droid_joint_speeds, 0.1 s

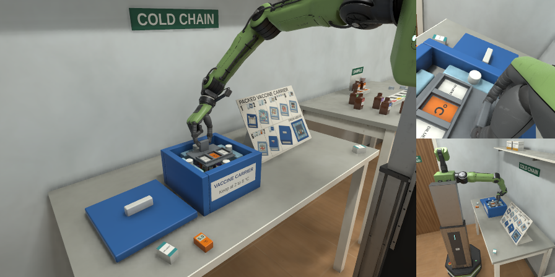R joints -55 87 69 37 88, 306 -560 170, -5 24 -97, 99 16 -1, 21, tips 14 22 124, 14 70 125, 6 45 63, -10 43 56. Torso joints 859. Base. Camera 688 227 548, -42 -82 -39, -88 47 -4

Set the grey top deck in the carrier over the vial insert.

[0.02, -0.02, -0.01, 0.03, 0.01, 0.94, 0.000, 0.000, 0.000, 0.000, 0.000, 0.000, 0.000, 0.000, 0.000, 0.000, 0.000, 0.000, -0.103, 0.000, 0.000, 0.00]
